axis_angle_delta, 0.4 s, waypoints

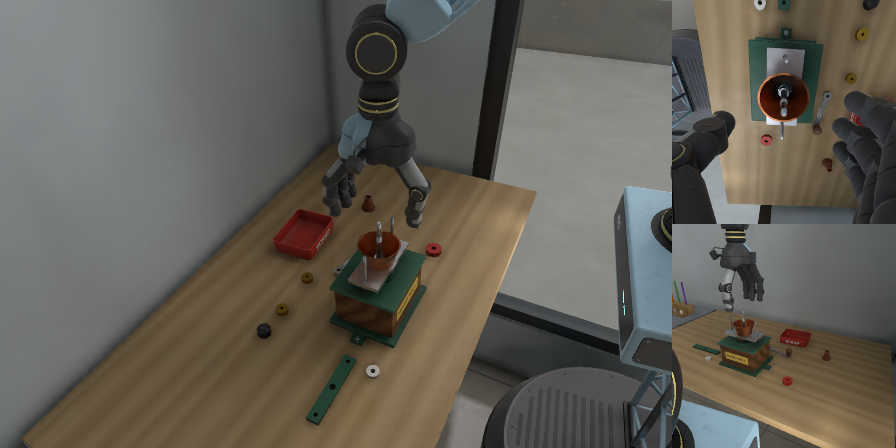R 573 127 257, 0 0 -100, 99 -12 0, 103, tips 0 -64 178, 30 69 179, 0 63 180, -30 69 179. Camera 366 763 767, 32 -70 -63, -93 -37 -6

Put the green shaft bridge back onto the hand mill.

position: 0.1 0.1 0.0; rotation: -0.67 -0.71 0.23 0.1; gripper: 15.2; thumb: 0.0 -3.0 -0.2; index: 0.0 5.1 -1.8; middle: 0.0 2.7 -0.2; ring: 0.0 5.0 -1.8
